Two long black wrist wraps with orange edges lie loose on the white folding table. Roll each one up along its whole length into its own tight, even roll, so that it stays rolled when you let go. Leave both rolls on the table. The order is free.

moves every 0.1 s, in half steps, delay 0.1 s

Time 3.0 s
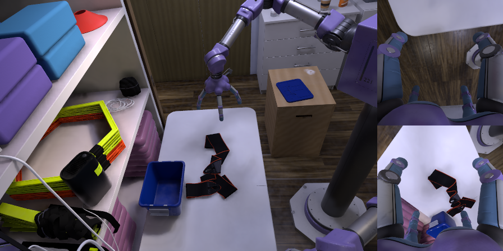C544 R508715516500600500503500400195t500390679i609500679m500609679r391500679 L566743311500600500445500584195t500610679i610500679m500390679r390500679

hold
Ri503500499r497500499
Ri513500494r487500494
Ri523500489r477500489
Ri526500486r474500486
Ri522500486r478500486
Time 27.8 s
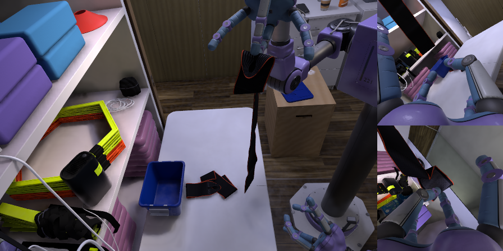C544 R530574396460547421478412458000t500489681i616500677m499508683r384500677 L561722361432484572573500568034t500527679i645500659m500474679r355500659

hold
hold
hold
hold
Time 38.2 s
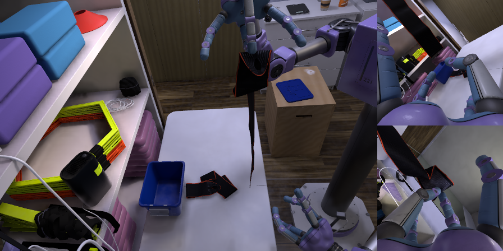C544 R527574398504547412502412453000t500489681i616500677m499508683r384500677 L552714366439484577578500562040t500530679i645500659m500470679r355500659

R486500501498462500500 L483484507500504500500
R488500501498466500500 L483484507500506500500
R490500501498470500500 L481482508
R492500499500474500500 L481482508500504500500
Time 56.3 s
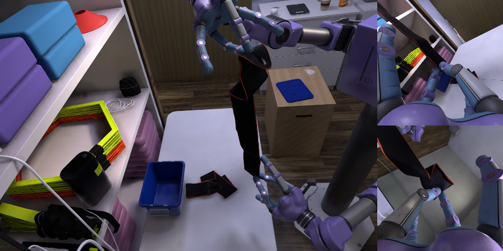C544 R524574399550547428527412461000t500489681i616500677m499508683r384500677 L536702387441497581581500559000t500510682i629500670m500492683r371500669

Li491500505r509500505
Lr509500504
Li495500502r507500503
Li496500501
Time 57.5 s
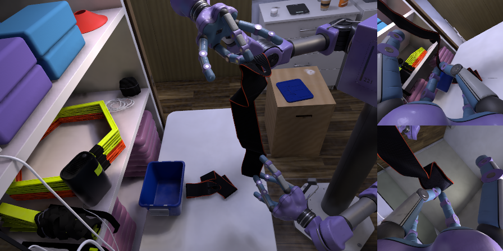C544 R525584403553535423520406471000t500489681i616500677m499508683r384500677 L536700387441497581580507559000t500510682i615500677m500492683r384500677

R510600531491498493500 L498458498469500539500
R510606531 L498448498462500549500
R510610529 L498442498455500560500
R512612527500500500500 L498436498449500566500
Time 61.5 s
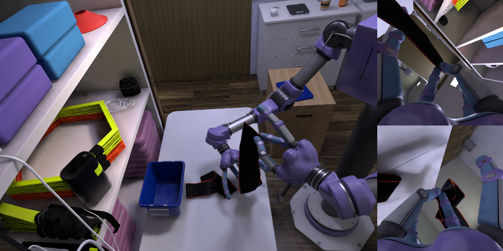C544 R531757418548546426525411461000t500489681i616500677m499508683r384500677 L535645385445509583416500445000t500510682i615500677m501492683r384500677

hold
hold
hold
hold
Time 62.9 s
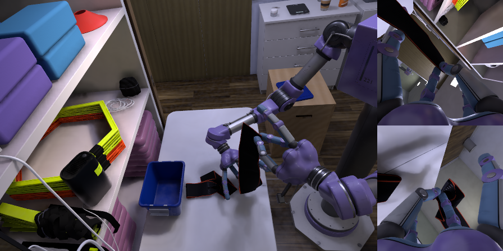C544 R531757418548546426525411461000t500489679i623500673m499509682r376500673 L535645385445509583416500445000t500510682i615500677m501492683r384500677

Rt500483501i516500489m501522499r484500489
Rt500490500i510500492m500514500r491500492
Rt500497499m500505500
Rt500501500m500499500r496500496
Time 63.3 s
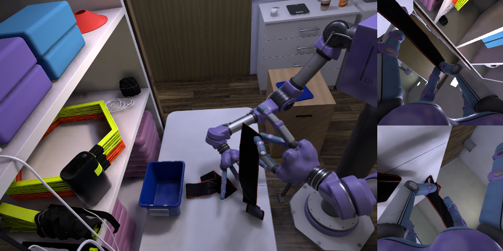C544 R531757418548547426525411461034t500473679i644500660m500527679r357500661 L535645385445509583416500445000t500510682i615500677m501492683r384500677

Rr497500497
Rr497500497
hold
Rr497500497
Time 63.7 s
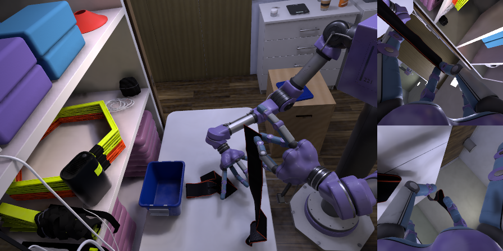C544 R531757418548547426525411461032t500474679i646500658m500526679r359500662 L535645385445509583416500445000t500510682i615500677m501492683r384500677

Rr497500497
Rr497500497
Rr494500494
hold
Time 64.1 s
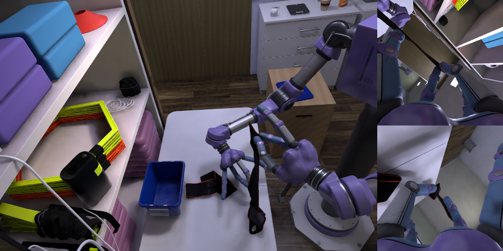C544 R531757418548547426525411461032t500474679i646500658m500526679r361500664 L535645385445509583416500445000t500510682i615500677m501492683r384500677

hold
R489480513
R476456524
R470430526498500502500
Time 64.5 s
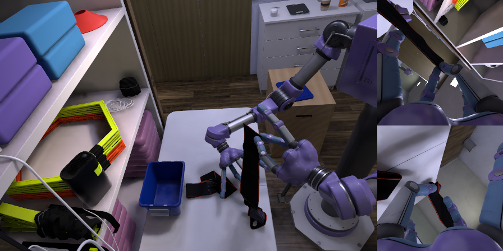C544 R529754420548546426525411461032t500474679i646500658m500526679r360500663 L535645385445509583417500445000t500510682i615500677m501492683r384500677

R474410520496498504500
R475384514483492517500
R475364508466486531500
R480354500450480548500
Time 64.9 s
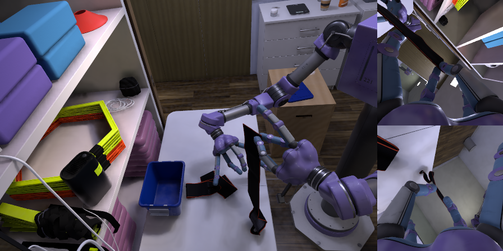C544 R524733424546545424534411469032t500474679i646500658m500526679r360500663 L535645385445509583416500445000t500510682i615500677m501492683r384500677

R483354493437474561500
R487354487427470572500
R489354483422468576500
R488354479424468574500
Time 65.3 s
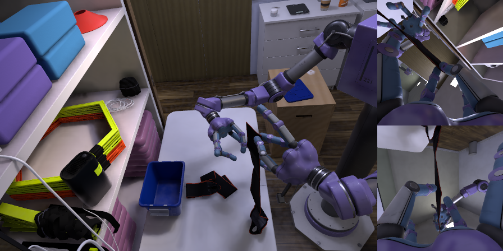C544 R520702422545529415574435517032t500474679i646500658m500526679r360500663 L535645385445509583416500445000t500510682i615500677m501492683r384500677

R490354477429472568500
R492354475440478555500
R494358474455482540500
R494374476476490522500
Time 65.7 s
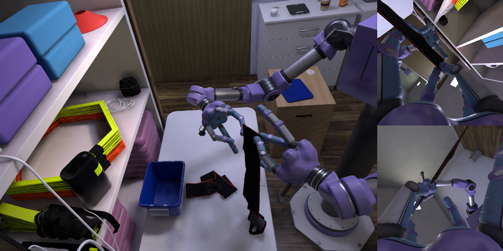C544 R519670417552511415585490551032t500474679i646500658m500526679r360500663 L535645385445509583416500445000t500510682i615500677m501492683r384500677

R496394480491496509500
R497420486
R497444490
R500470494
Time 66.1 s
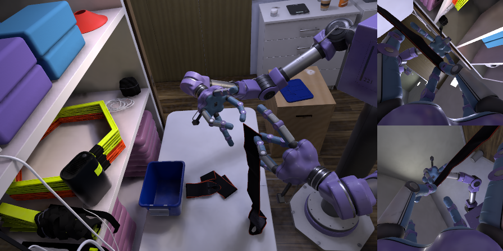C544 R518649414555509417584500555032t500474679i646500658m500526679r360500663 L535645385445509583416500445000t500510682i615500677m501492683r384500677

R500490498
hold
hold
hold
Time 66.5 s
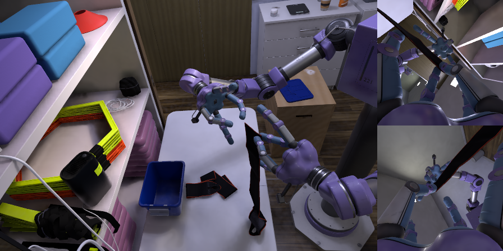C544 R518647413554509417584499555032t500474679i646500658m500526679r360500663 L535645385445509583416500445000t500510682i615500677m501492683r384500677

hold
hold
hold
hold
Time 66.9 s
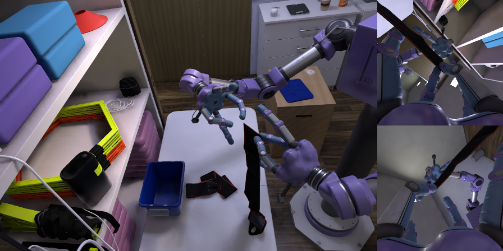C544 R518647413554509417584499555032t500474679i646500658m500526679r360500663 L535645385445509583416500445000t500510682i615500677m501492683r384500677

hold
hold
hold
hold
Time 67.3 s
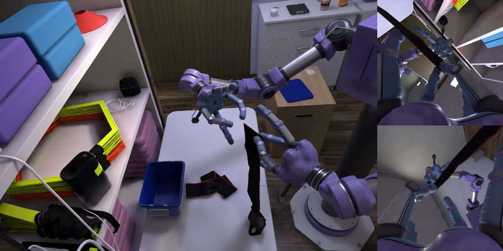C544 R518647413554509417584499555032t500474679i646500658m500526679r360500663 L535645385445509583417500445000t500510682i615500677m501492683r384500677

hold
hold
hold
hold
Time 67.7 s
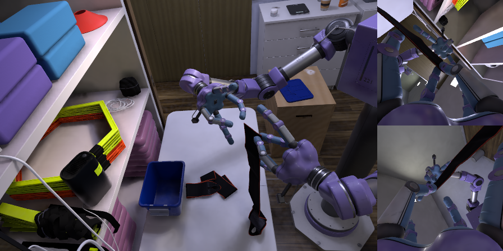C544 R518647413554509417584499555032t500474679i646500658m500526679r360500663 L535645385445509583417500445000t500510682i615500677m501492683r384500677

hold
hold
hold
hold
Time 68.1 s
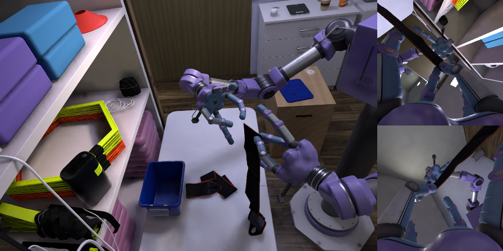C544 R518647413554509417584499555032t500474679i646500658m500526679r360500663 L535645385445509583416500445000t500510682i615500677m501492683r384500677

hold
hold
hold
hold
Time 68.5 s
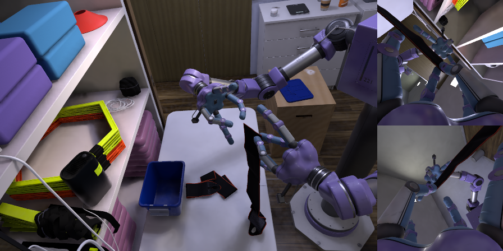C544 R518647413554509417584499555032t500474679i646500658m500526679r360500663 L535645385445509583416500445000t500510682i615500677m501492683r384500677

hold
hold
hold
hold
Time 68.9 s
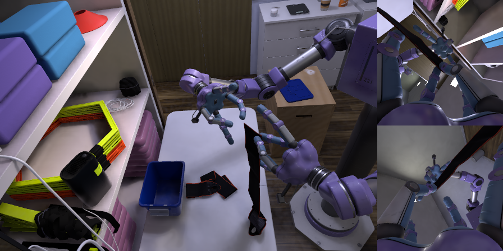C544 R518647413554509417584499555032t500474679i646500658m500526679r360500663 L535645385445509583416500445000t500510682i615500677m501492683r384500677

R505502490496500498500t500502500m500498500
R512504477494500496500t500503499i499500500m500497499r495500495
R518506469492500495500t500506497i497500503m500492496r497500497
R517506467492500495500t500502499i500500499m500498499r494500495
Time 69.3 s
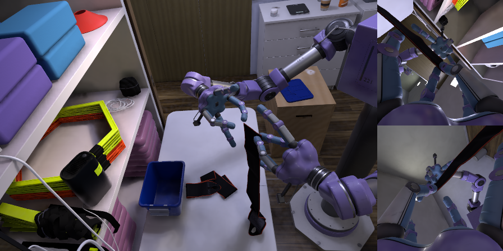C544 R519647410555505416584500555028t500477678i645500658m500524678r360500663 L535645385445509583416500445000t500510682i615500677m501492683r384500677

R518506469494500494500t500503499i497500503m500495498r496500497
R516502473496502496500t500505498i494500505m500493497r501500500
R514502479t500505498i492500506m500493497r507500506
R509500485t500496502i505500495m500505503r496500496
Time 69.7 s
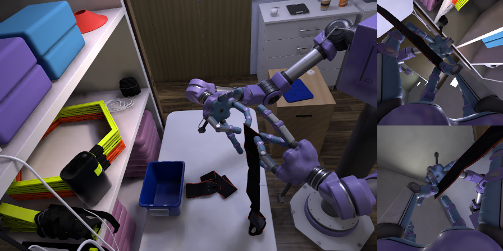C544 R523648404554500416584499554015t500482676i640500663m500517675r360500662 L535645385445509583416500445000t500510682i615500677m501492683r384500677

R503500492
R502500498i508500493
hold
hold
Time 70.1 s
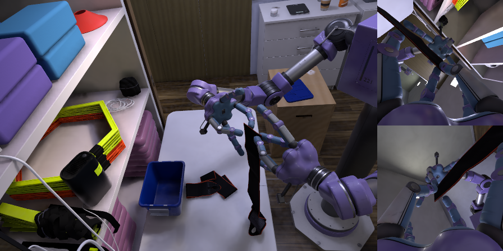C544 R524648402554500416584499554026t500477679i645500658m500523678r355500658 L535645385445509583416500445000t500510682i615500677m501492683r384500677

hold
hold
hold
hold
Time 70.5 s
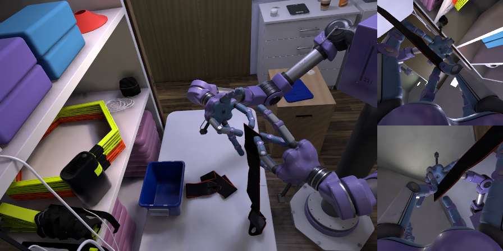C544 R524648402554500416584499554027t500477679i646500657m500523679r354500657 L535645385445509583416500445000t500510682i615500677m501492683r384500677

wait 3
R500496500
R500492500t500503499i498500502m500495498r502500502
Rt500504500i501500500m500496500r499500500
Rt500504500
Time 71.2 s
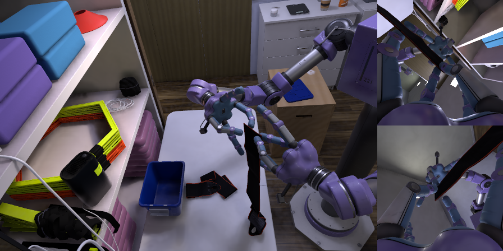C544 R524647402554500416584499554024t500478678i645500658m500521678r355500658 L535645385445509583417500445000t500510682i615500677m501492683r384500677

R500500500t500504501m500497501
Rt500504500m500496500r501500500
Rt500505500m500495500
Rt500505500m500495500
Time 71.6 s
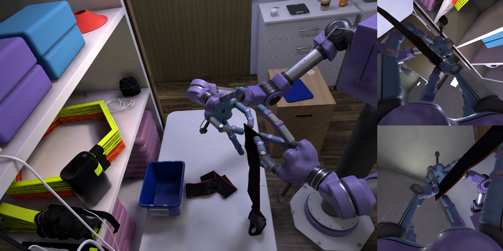C544 R524647402554500416584499554015t500483679i646500657m500517679r357500660 L535645385445509583416500445000t500510682i615500677m501492683r384500677

Rt500505500m500495500
Rt500505500m500495500
Rt500505500m500495500
Rt500505500m500495500
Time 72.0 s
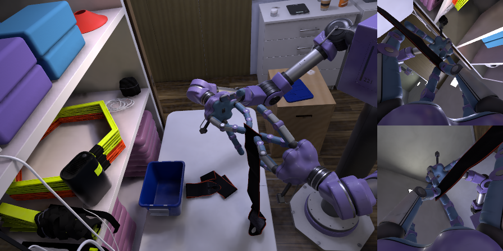C544 R524647402554500416584499554004t500489679i646500657m500513679r359500662 L535645385445509583416500445000t500510682i615500677m501492683r384500677

Rt500505500m500494500
Rt500507500m500492501
Rt500508499m500491499
Rt500508496i499500501m500489496r495500496
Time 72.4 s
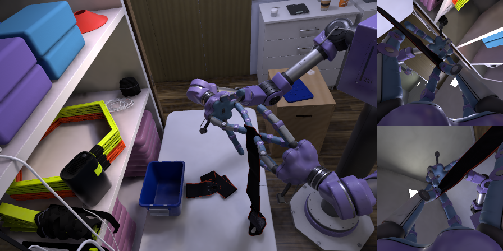C544 R524647402554500416584499554000t500491682i646500657m500511684r360500662 L535645385445509583416500445000t500510682i615500677m501492683r384500677

Rt500512493i495500504m500483492r498500498
Rt500515492i493500506m500478489r503500502
Ri492500506r507500506
Ri492500506r507500505
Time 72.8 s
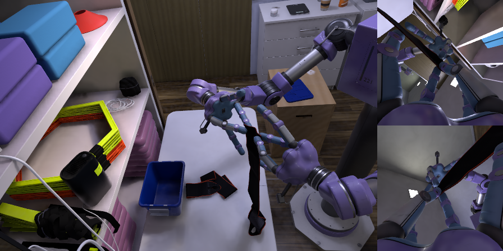C544 R524647402554500416584499554000t500491682i641500661m499509683r363500665 L535645385445509583416500445000t500510682i615500677m501492683r384500677

Ri492500506r504500503
Ri492500505r504500502
Ri492500505r505500503
Ri492500505
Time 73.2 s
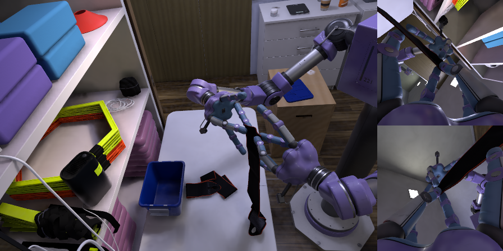C544 R524647402554500416584499554000t500491683i631500669m499509684r370500670 L535645385445509583416500445000t500510682i615500677m501492683r384500677

Ri492500505r506500504
Ri491500505r506500503
Ri491500504
Ri494500503r501500501
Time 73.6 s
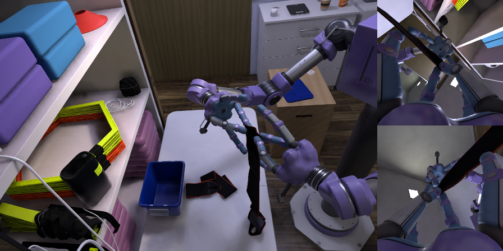C544 R524647402554500416584499554000t500491683i622500674m499509684r377500674 L535645385445509583416500445000t500510682i615500677m501492683r384500677

Rt500511493i502500499m501484491r495500497
Rt500501496i517500491m501496495r486500491
Rt500497495i523500486m500509498r483500488
Rt500491498i520500486m500510497
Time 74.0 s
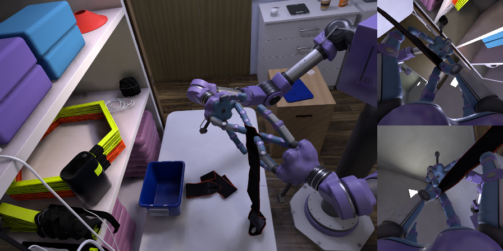C544 R524647402554500416584499554000t500490681i628500671m500510683r369500669 L535645385445509583416500445000t500510682i615500677m501492683r384500677

Rt500490499i511500491m501510496r489500491
Rt500493500i507500494m501505498r493500494
Rt500499500m500501500
Rm500499501
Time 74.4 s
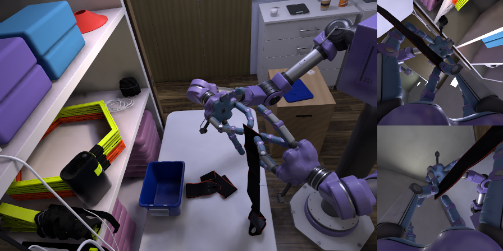C544 R524647402554500416584499554018t500481679i643500660m500518678r356500659 L535645385445509583416500445000t500510682i615500677m501492683r384500677

hold
hold
R504500496
R507500491
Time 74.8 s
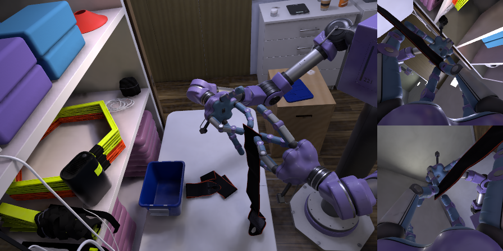C544 R524647402554500416584499554016t500482679i646500658m500518679r354500657 L535645385445509583416500445000t500510682i615500677m501492683r384500677

R507500491
hold
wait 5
Rt500504500m500496500
Rt500505500m500494500
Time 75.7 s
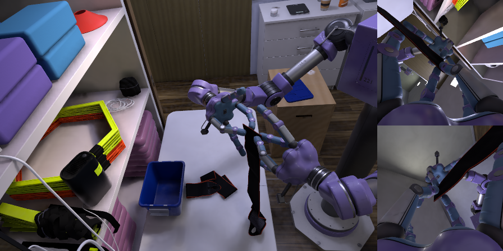C544 R525647401554500416584499554016t500482679i646500658m500518679r354500657 L535645385445509583416500445000t500510682i615500677m501492683r384500677

Rt500505500
Rt500505500m500494499
Rt500505500m500494500
Rt500505500m500494500
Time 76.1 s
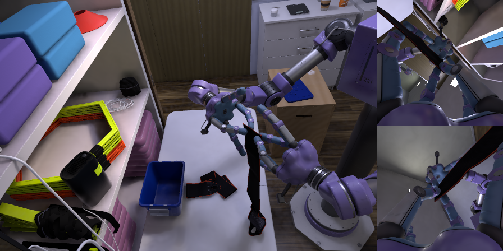C544 R525647401554500416584499554004t500488679i646500658m500512679r354500657 L535645385445509583416500445000t500510682i615500677m501492683r384500677

Rt500506500m500493502
Rt500508500m500492500
Rt500509499m500491498
Rt500508495i499500501m500486494r502500501
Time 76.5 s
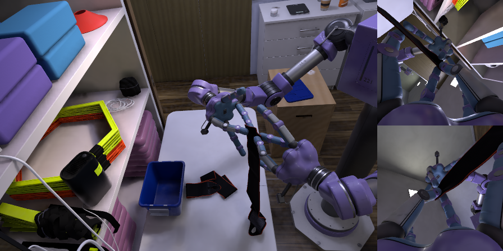C544 R525647401554500416584499554000t500491682i646500658m500510684r354500657 L535645385445509583416500445000t500510682i615500677m501492683r384500677

Rt500511492i495500504m500480490r505500505
Rt500512491i491500507m500478489r508500506
Rt500514492r508500506
Ri492500506m500482491r508500506
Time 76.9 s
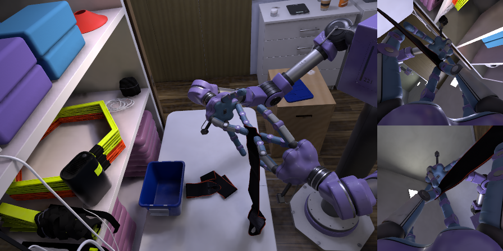C544 R525647401554500416584499554000t500490682i641500662m500508683r358500661 L535645385445509583416500445000t500510682i615500677m501492683r384500677

Ri492500506r508500506
Ri492500505r508500505
Ri492500505r508500505
R498500502i492500505r508500505
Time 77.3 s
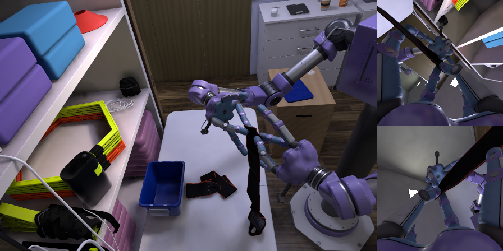C544 R525647401554500416584499554000t500490682i631500669m500508683r368500668 L535645385445509583416500445000t500510682i615500677m501492683r384500677

R496500504i492500505r508500505
R496500506i492500504r509500505
R496500506
R496500504i496500502r505500502
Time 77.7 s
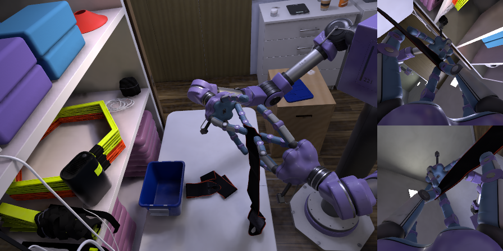C544 R525647402554500416584499554000t500490682i622500675m500508683r378500674 L535645385445509583416500445000t500510682i615500677m501492683r384500677

Ri496500502r504500502
hold
hold
hold
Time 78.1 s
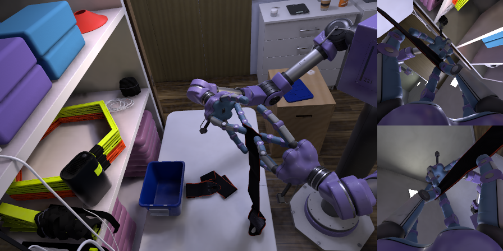C544 R524647402554500416584499554000t500490682i617500677m500508683r384500677 L535645385445509583417500445000t500510682i615500677m501492683r384500677

hold
hold
hold
hold
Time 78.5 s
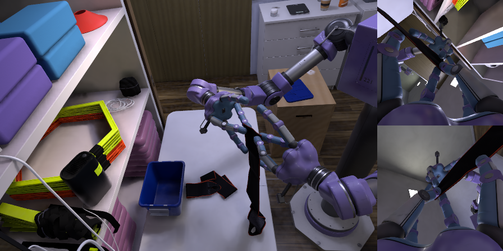C544 R524647402554500416584499554000t500490682i616500677m500508683r384500677 L535645385445509583416500445000t500510682i615500677m501492683r384500677

hold
hold
hold
hold
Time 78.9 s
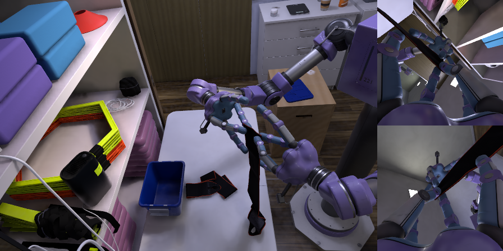C544 R524647402554500416584499554000t500490682i616500677m500508683r384500677 L535645385445509583416500445000t500510682i615500677m501492683r384500677

hold
R500494502502500502500 L500498500511498483500
R500490502506500502500 L500496500523496462500
R500486502516500495500 L498494500533494441500
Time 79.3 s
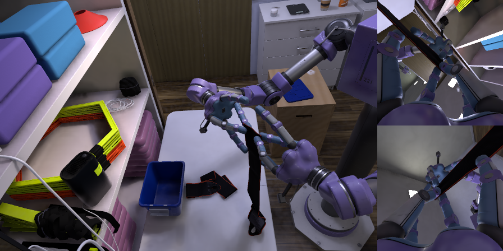C544 R524646402554501416584499554000t500490682i616500677m500508683r384500677 L535644385445509583418510444000t500510682i615500677m501492683r384500677

R500486502525500484500 L496492500543492428500
R498486500535502465500 L496492498544490424500
R498488498548506446500 L496494498544490424500
R498490496555508435500 L496494498544490426500
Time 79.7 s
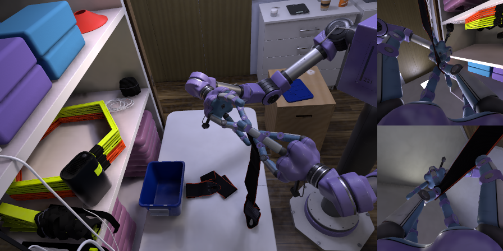C544 R524644402554509416582472550000t500490682i616500677m500508683r384500677 L534643385446513583441564451000t500510682i615500677m501492683r384500677

R498492496555510429500 L496496496546488424500
R496494496554512426500 L494496496550486422500
R496494496554512422500 L494498496552486422500
R496494494554512420500 L494498496554486420500
